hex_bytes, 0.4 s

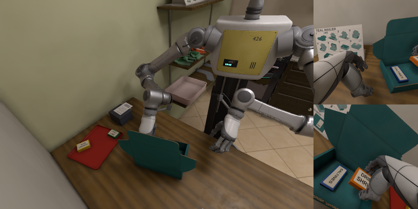R -73 619 461, 0 100 -1, -35 -1 -94, 51, tips 13 16 134, 25 83 135, 7 84 135, -11 83 132. L 214 579 421, -46 88 8, 18 0 98, 58, tips 13 -14 134, 25 -88 135, 7 -88 135, -11 -88 131. Base. Camera 1599, -4 63 77, 100 7 0

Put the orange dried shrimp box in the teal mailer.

8297FF8B7800800800A66800800800800800800800800800800800800800800800800800800723800800800800800800800800800800800800800800800
